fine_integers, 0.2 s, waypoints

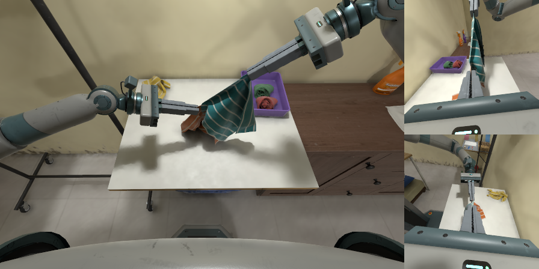R 504 -129 1162, 3 77 -64, 100 -4 0, 2. L 516 25 1010, 16 -93 -34, -99 -17 0, 3. Base. Head 0 56. Camera 126 0 1447, 56 0 -83, 0 -100 0
50382,-12910,116192,-17429,-16719,-8144,179,51585,2513,100950,16011,-13532,11289,289,0,0,0,-3,9772

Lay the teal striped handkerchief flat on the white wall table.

50393,-13023,116325,-17428,-16714,-8154,0,51598,2760,100654,16062,-13544,11279,388,-2,4,2,7,9768
